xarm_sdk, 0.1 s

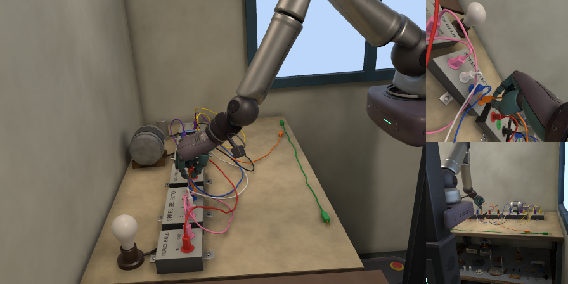R 670 68 93, 18 -35 -92, 97 19 12, 0, tips 15 37 124, 16 56 126, 6 43 74, -10 40 66, -21 39 59. Base. Camera 600 985 580, 0 -92 -40, -100 3 -8
arm.set_servo_cartesian([669.5, 67.6, 92.5, 172.3, 22.2, 98.0])
arm.set_gripper_position(0)
arm.move_thumb(15.0, 36.6, 124.0)
arm.move_index(16.4, 56.0, 125.6)
arm.move_middle(6.1, 43.2, 74.1)
arm.move_ring(-9.7, 40.3, 65.9)
arm.move_little(-21.2, 38.8, 59.3)
base.move(0.0, 0.0, 0.0)

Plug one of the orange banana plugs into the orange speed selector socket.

arm.set_servo_cartesian([665.8, 67.6, 84.0, 172.3, 22.2, 98.0])
arm.move_thumb(15.5, 44.7, 121.5)
arm.move_index(17.4, 46.4, 122.0)
arm.move_middle(5.8, 43.2, 72.8)
arm.move_ring(-9.7, 40.3, 64.2)
arm.move_little(-20.5, 39.1, 59.3)
base.move(0.1, -0.1, 0.0)
